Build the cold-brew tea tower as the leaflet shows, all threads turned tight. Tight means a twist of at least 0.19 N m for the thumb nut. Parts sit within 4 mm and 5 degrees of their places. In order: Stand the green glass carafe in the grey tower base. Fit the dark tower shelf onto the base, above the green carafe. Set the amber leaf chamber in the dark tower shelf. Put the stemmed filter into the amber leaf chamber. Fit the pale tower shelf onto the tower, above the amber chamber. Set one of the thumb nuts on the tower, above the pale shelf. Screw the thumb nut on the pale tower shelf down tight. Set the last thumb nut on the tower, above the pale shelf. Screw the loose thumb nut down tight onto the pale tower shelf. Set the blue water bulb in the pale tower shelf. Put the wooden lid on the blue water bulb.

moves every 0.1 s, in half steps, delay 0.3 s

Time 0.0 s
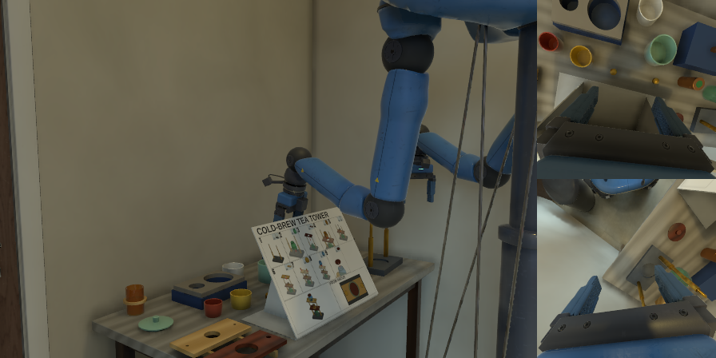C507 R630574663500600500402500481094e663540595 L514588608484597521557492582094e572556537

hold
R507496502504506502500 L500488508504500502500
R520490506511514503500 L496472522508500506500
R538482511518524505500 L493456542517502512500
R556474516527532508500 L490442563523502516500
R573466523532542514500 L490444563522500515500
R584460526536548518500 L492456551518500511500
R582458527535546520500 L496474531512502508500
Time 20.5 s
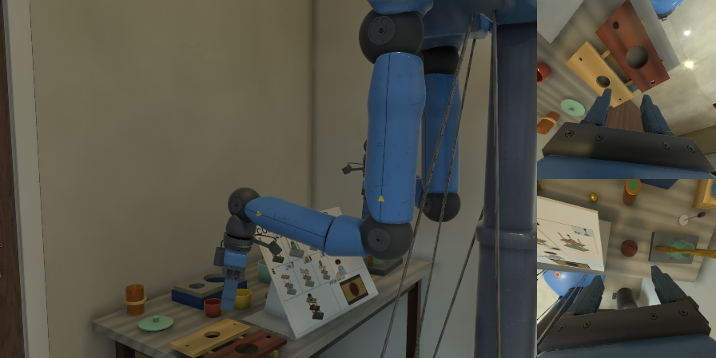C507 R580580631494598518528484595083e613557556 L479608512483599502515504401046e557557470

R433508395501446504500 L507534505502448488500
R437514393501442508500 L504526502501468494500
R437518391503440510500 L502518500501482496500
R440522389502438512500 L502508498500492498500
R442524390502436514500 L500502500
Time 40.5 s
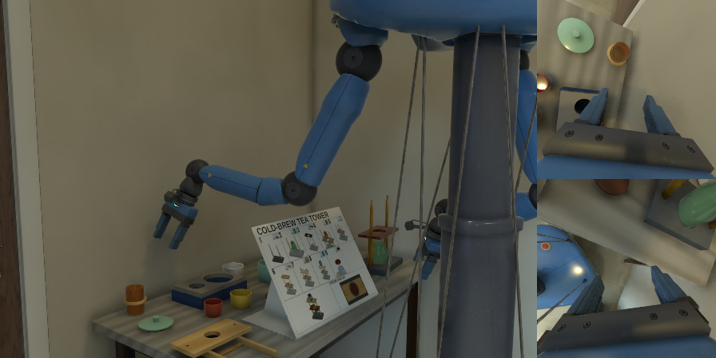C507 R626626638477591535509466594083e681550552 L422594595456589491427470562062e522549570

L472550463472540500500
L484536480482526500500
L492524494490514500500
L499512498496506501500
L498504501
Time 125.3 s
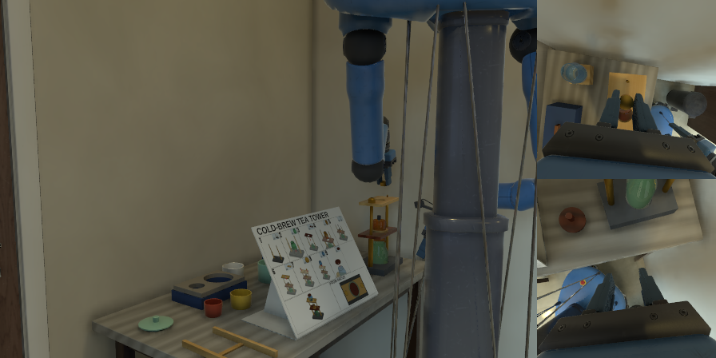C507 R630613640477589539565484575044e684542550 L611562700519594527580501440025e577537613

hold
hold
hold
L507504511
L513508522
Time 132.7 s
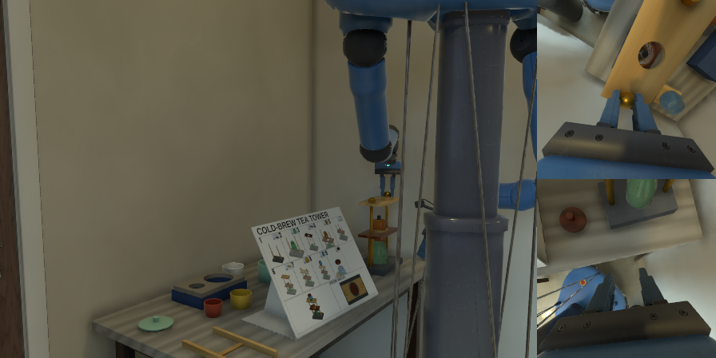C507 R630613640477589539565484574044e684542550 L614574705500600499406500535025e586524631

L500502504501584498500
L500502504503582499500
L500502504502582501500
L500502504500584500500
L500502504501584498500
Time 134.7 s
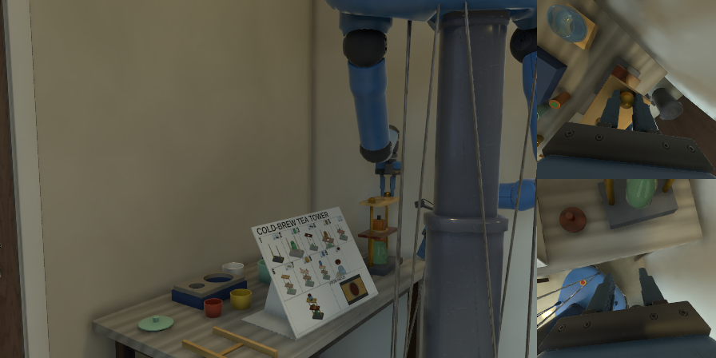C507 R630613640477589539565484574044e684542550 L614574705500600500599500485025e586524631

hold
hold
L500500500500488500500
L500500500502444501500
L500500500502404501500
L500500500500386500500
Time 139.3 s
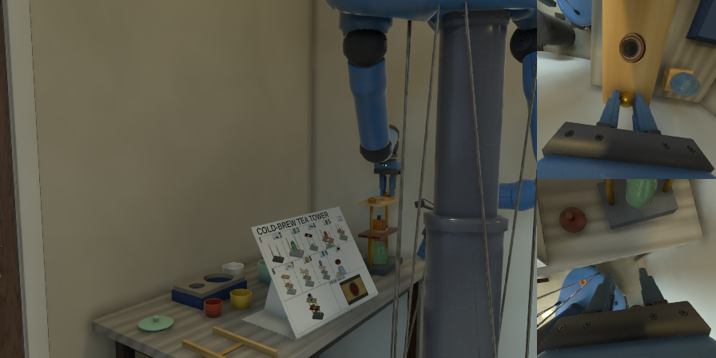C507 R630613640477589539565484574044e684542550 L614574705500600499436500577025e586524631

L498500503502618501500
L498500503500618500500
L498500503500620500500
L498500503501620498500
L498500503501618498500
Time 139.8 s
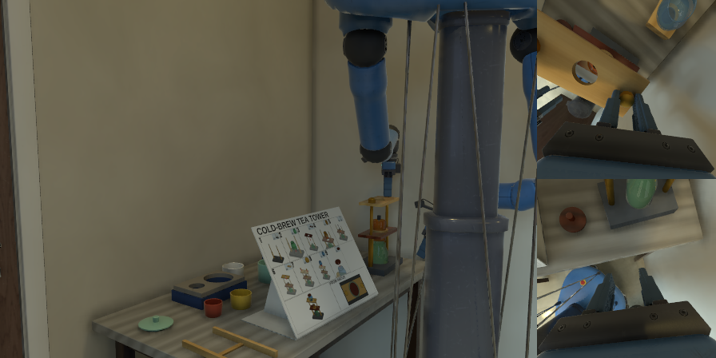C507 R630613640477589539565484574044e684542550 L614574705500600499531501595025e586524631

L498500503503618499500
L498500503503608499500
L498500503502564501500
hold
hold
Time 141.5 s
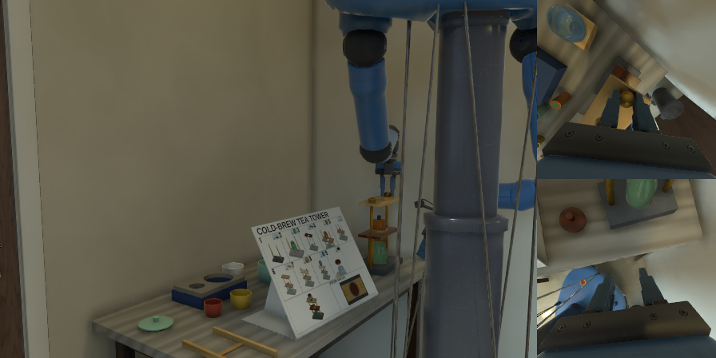C507 R630613640477589539565484575044e684542550 L614574705500600500599500485025e586525631

hold
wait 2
L500500500500486500500
L499498502500440500500
L498498503500400500500
L499498502500386500500
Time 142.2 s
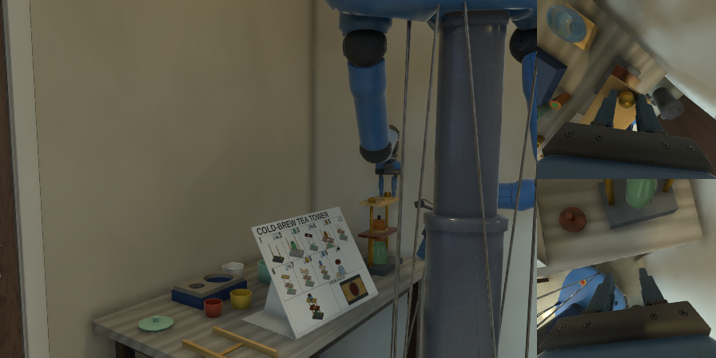C507 R630613640477589539565484575044e684542550 L614574705500600500599500486035e586525631

L500500500502384501500
L500500500500384500500
L500500500500382500500
L500498500500382500500
L501498498500382500500
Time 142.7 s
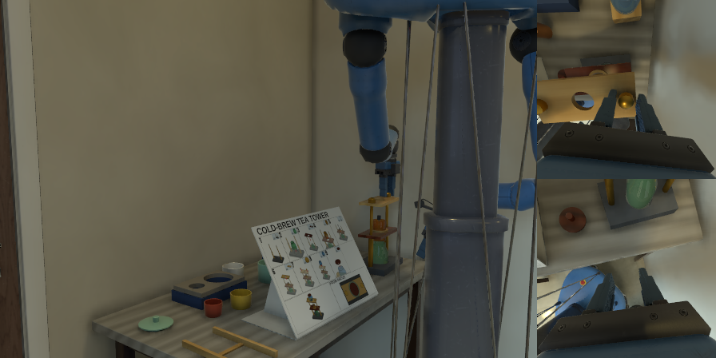C507 R630613640477589539565484575044e684542550 L614574705500600500568500573035e586525631

L498500499500382500500
L500500500500384500500
L500498500500384500500
L500498500500382500500
L500500500500382500500
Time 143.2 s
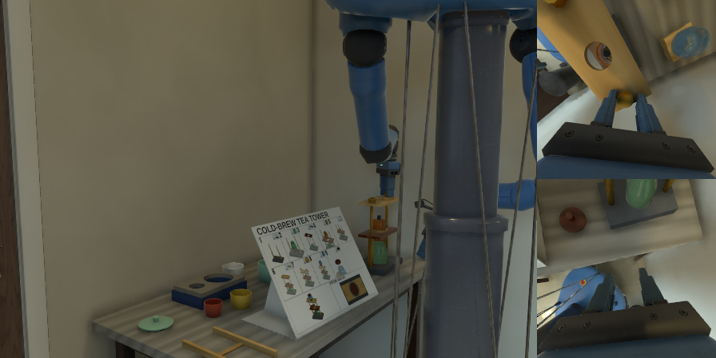C507 R630613640477589539565484575044e684542550 L614574705500600500463500593035e586525631

L500500500500384500500
L500498500500384500500
L500498500500382500500
L501500498500382500500
L501500498501384498500
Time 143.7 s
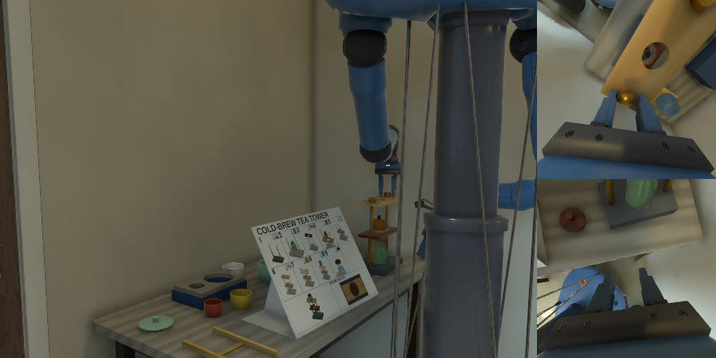C507 R630613640477589539565484575044e684542550 L614574705500600500400500507035e586524631

L500500500501384498500
L498498499500382500500
L498498499500382500500
L500500500500398500479
L500500500500442500500
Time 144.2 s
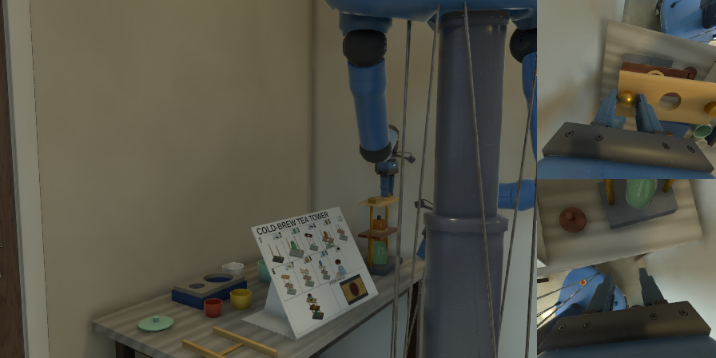C507 R630613640477589539565484575044e684542550 L614574705500600500461500408035e586525631

hold
hold
hold
hold
L501500503500516500500
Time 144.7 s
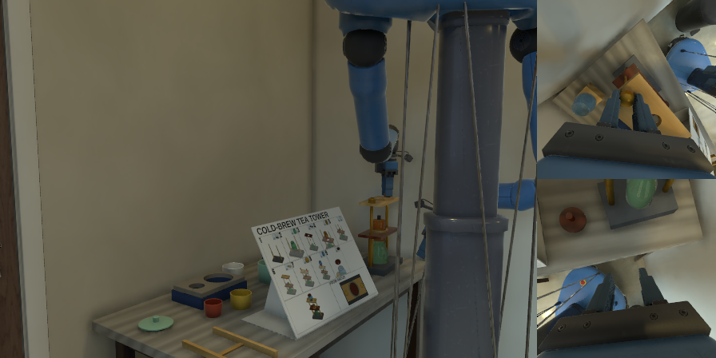C507 R630613640477589539565484574044e684542550 L614574705500600500508500400025e586525631

L501500503501560498500
L501500503501600498500
L501500503500616500500
L501500503502618501500
L499500502500618500500
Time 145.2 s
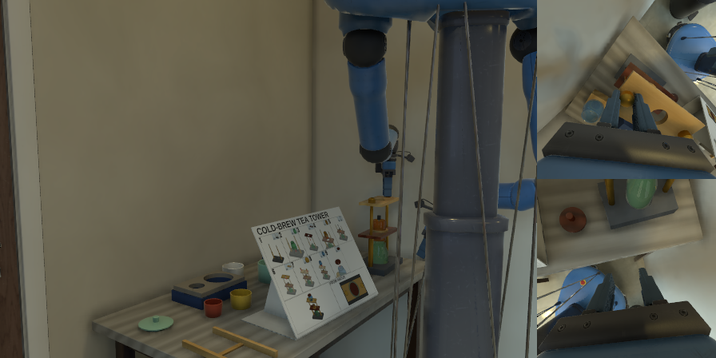C507 R630613640477589539565484575044e684542550 L614574705500600500477500403025e586525631

L499500502500618500500
L499500502500618500500
L499500502500618500500
L499500502500618500500
L499500502500618500500
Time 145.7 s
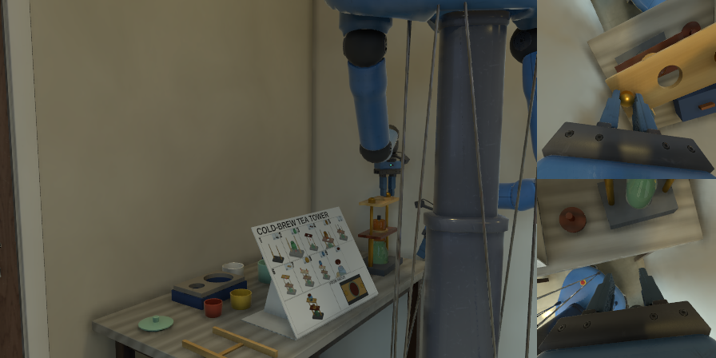C507 R630613640477589539565484574044e684542550 L614574705500600500401500489025e586524631

L497500501501618498500
L497500501501618498500
L497500501500616500500
L496500502500616500500
L496500502500618500500
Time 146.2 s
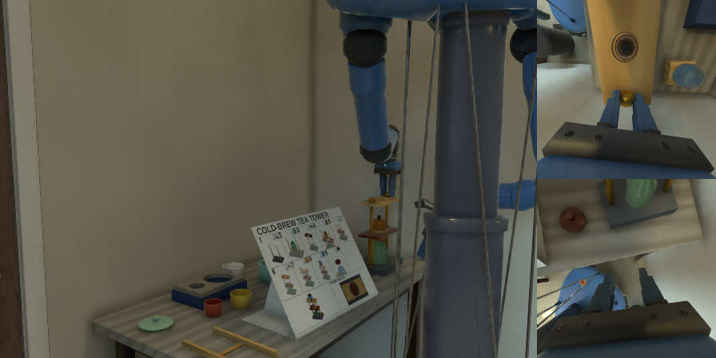C507 R630613640477589539565484574044e684542550 L615574705500600500448500585025e586525631

L496500502502618501500
L496500502502618501500
L496500502502618501500
L497500505502618501500
L497500505502616501500
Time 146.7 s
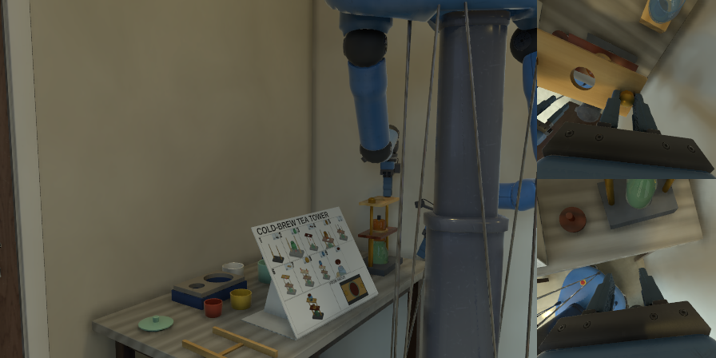C507 R630613640477589539565484574044e684542550 L615574705500600500544500590025e586525631

L497500505502616501500
L497500505500602500500
L497500505500558500500
hold
L498500503503502499500
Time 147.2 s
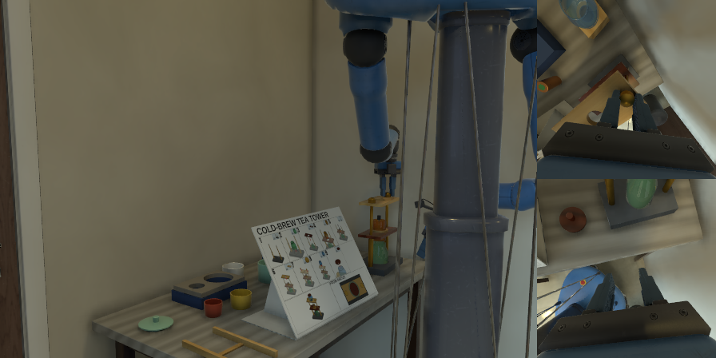C507 R630613640477589539565484574044e684542550 L614574705500600500600500501025e586525631

hold
hold
L499500502500500500500
hold
hold
hold
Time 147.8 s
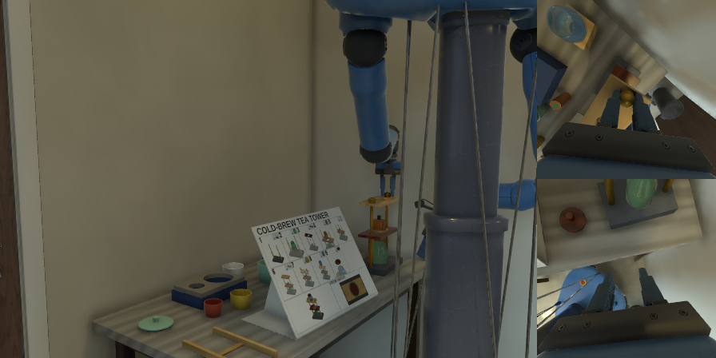C507 R630613640477589539565484574044e684542550 L614574705500600500599500484025e586525630

L499500502500500500510
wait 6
L500500500500498500500
L500500500500490500500
L500500500500450500500
L499500502500408500500
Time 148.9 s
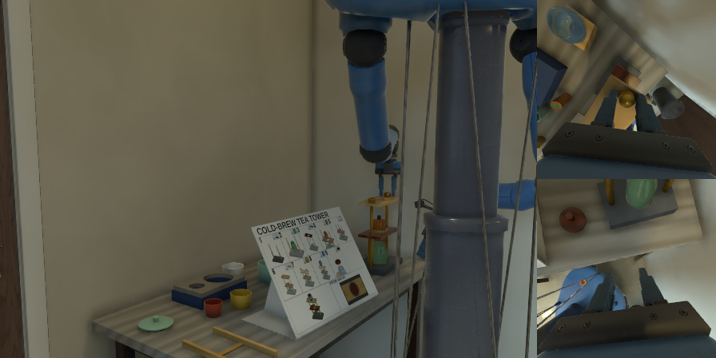C507 R630613640477589539565484575044e684542550 L614574705500600500599500484035e586525631

L499498502500390500500
L500498500500386500500
L500500500500384500500
L500500500500386500500
L500500500500386500500
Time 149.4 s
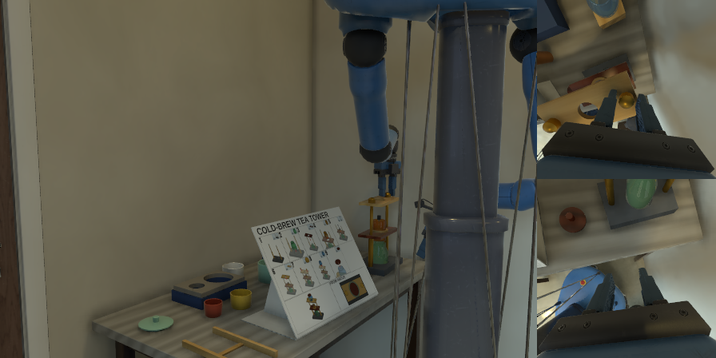C507 R630613640477589539565484575044e684542550 L614574705500600500580500560035e586525631

L500500500500386500500
L501500498499384502500
L501500498500384500500
L500498500500386500500
L498498499500386500500
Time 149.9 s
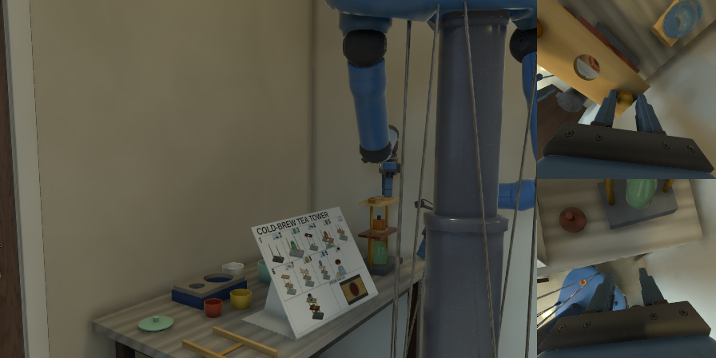C507 R630613640477589539565484575044e684542550 L614574705500600500493500600035e586525631

L500500500500386500500
L500500500500386500500
L500498500500386500500
L500500500500384500500
L500500500500384500500
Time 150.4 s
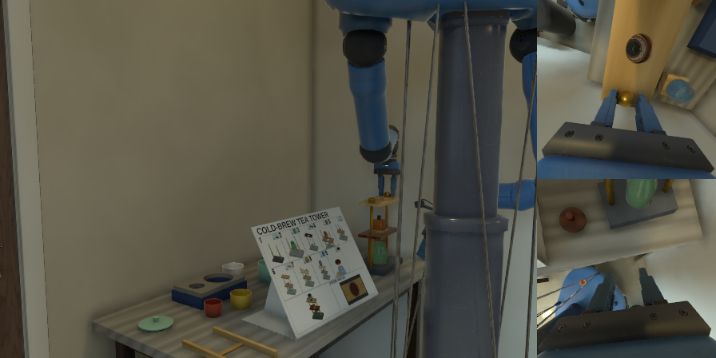C507 R630613640477589539565484575044e684542550 L614574705500600500408500540035e586525631

L500500500500386500500
L500498500500386500500
L500498500501386498500
L500500500501386498500
L498500499500384500500
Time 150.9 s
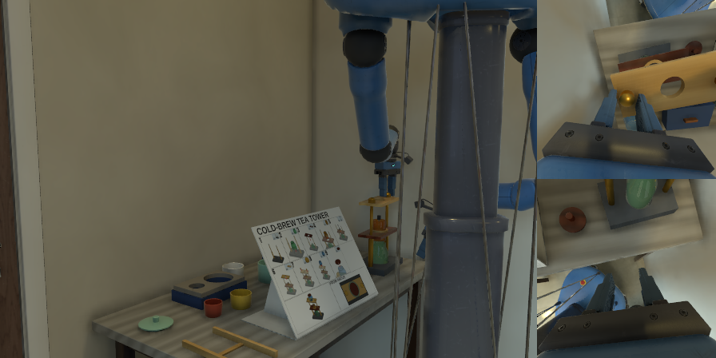C507 R630613640477589539565484575044e684542550 L614574705500600500423500436035e586524631

L498500499500384500500
L500500500500394500479
L501500498500434500500
hold
hold
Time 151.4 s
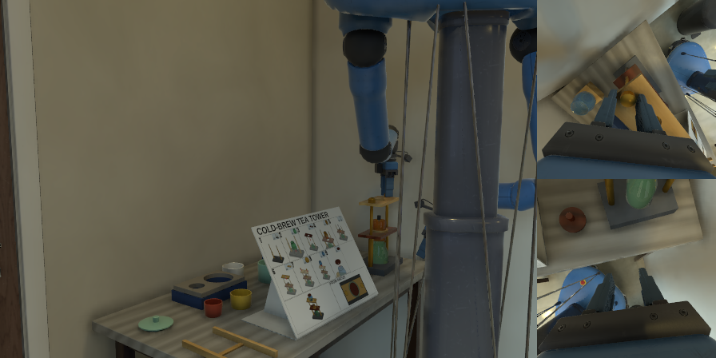C507 R630613640477589539565484575044e684542550 L614574705500600500521500402035e586525631

L500498504500500500500
hold
L500498504500508500500
L500498504500550500500
L498498503501596498500
L498498503501616498500
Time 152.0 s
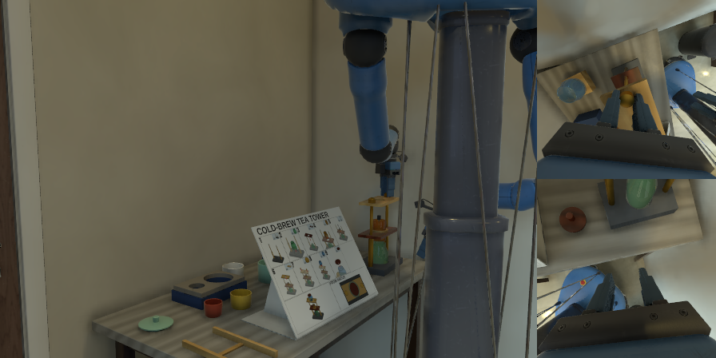C507 R630613640477589539565484574044e684542550 L614574705500600500539500408025e586525631

L499498502502618501500
L499498502502618501500
L499498502500620500500
L499500502500618500500
L499500502500618500500
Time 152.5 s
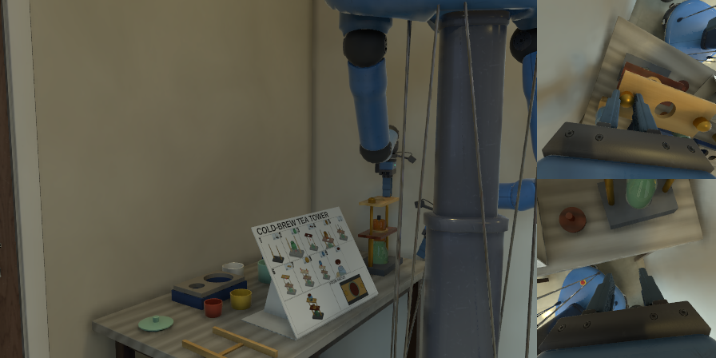C507 R630613640477589539565484574044e684542550 L614574705500600500450500413025e586525631

L499500502500618500500
L499500502500618500500
L499500502500618500500
L499500502500618500500
L499500502500618500500
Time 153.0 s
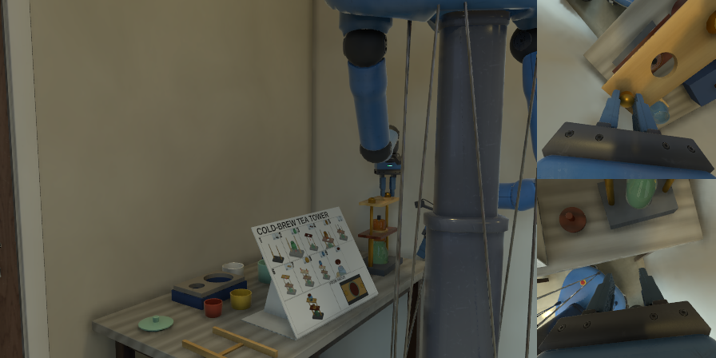C507 R630613640477589539565484574044e684542550 L614574705500600500400500507025e586524631

L498500503500618500500
L498500503500618500500
L498500503500618500500
L496500502500618500500
L496500502500618500500
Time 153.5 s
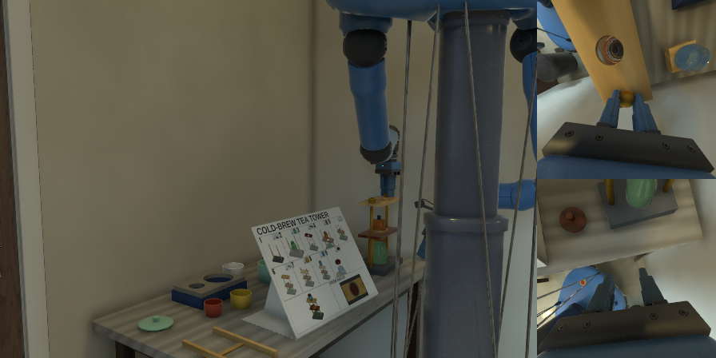C507 R630613640477589539565484574044e684542550 L615574705500600500474500597026e586524631

L498500503500618500500
L499500502500610500500
L502500501500570500500
L500500500500526500500
hold
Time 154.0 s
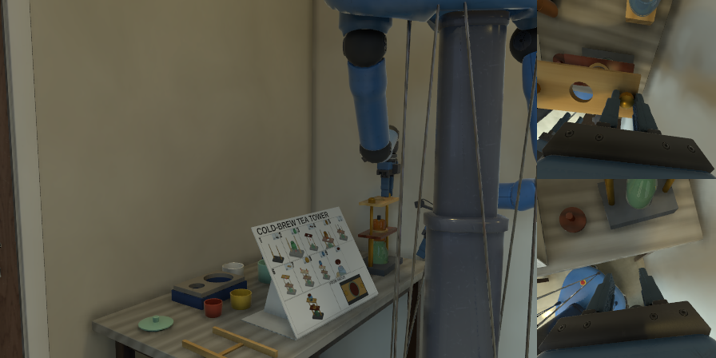C507 R630613640477589539565484575044e684542550 L614574705500600500567500574025e586525631

hold
L500500500500544500500
L500500500500588500500
L501500498500602500500
L501500498500596500500
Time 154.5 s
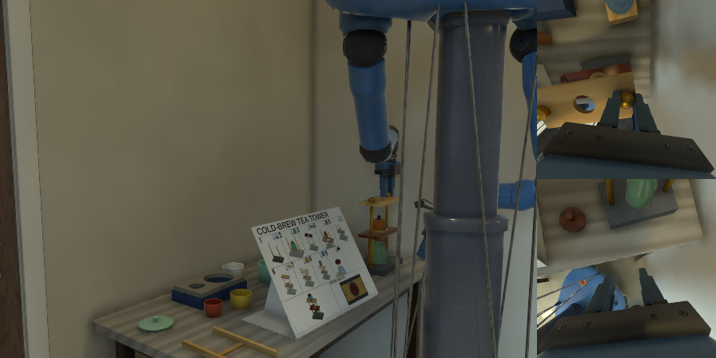C507 R630613640477589539565484575044e684542550 L614574705500600500588500548025e586524631

L498500499500560500500
L498500499500522500500
hold
hold
L498500499500500500510
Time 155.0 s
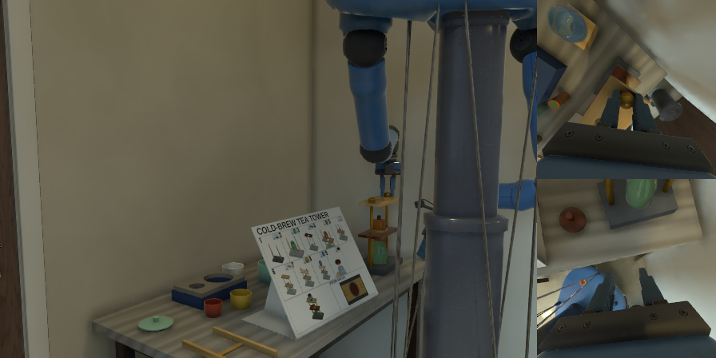C507 R630613640477589539565484574044e684542550 L614574705500600500599500486025e586525631

hold
hold
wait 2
L500498500
L500494500
L500480500
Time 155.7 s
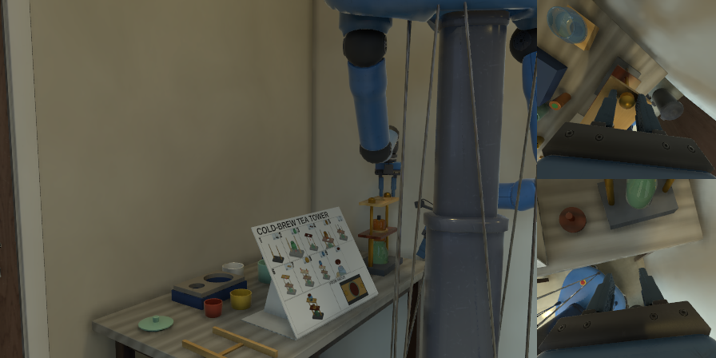C507 R630613640477589539565484575044e684542550 L614575705500600500599500485034e586525631

L500464500500496500500
L499458502503474499500
L498462503507448497500
L495470504509424494500
L492478505510408492510
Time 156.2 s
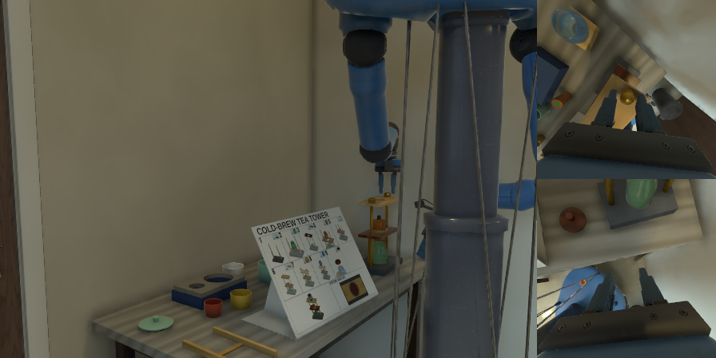C507 R630613640477589539565484575044e684542550 L614570705500600500599500486034e586524631

L491486506509402489500
L489490510510400487500
L488494509509400485500
L488498509509400482508
L487498511508400479500
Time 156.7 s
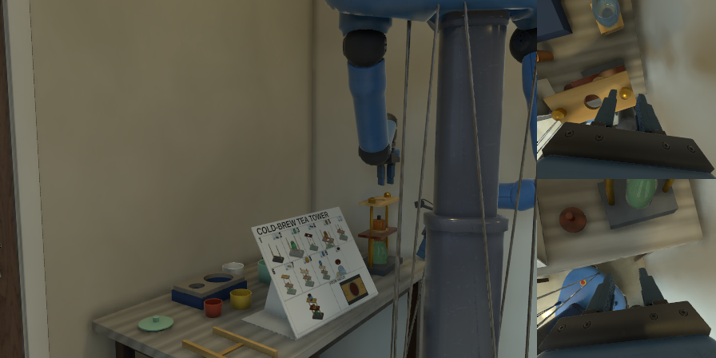C507 R630613640477589539565484575044e684542550 L613563707503599510583492556037e585526629

L484500511506400478500
L484500511506402475500
L482502510505402473507
L481504512503402472500
L480504514502404469500
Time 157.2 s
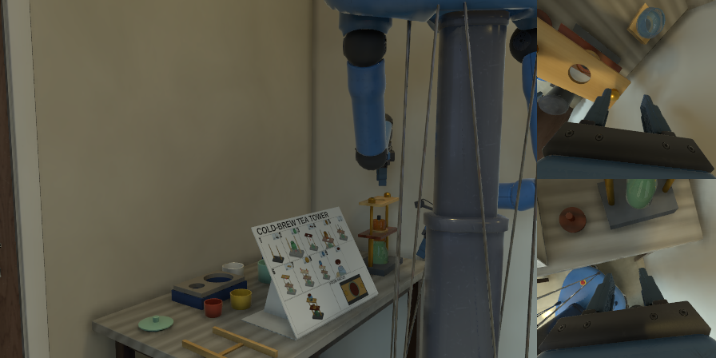C507 R630613640477589539565484575044e684542550 L608562710506597523490478597052e581530624

L478506513504404467500
L476506513502404466507
L475506515500404465500
L475510515499404462500
L474512517498406461500
